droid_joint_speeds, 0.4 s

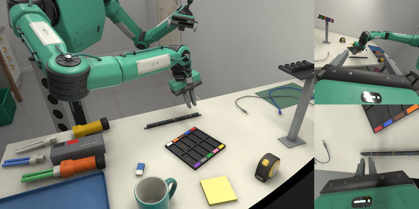R joints 71 38 -87 97 64 -73 -67, 638 -157 62, 24 8 -97, -75 -61 -24, 12. L joints 20 34 -9 113 110 -66 140, 534 151 277, 15 -99 -7, -97 -16 20, 110. Torso joints 656. Camera 762 -899 542, -28 79 -54, 95 30 -6

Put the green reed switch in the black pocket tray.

[-0.07, -0.10, -0.03, 0.04, -0.34, 0.03, 0.41, 0.89, 0.00, 0.00, 0.00, 0.00, 0.00, 0.00, 0.00, 0.00, 0.000]
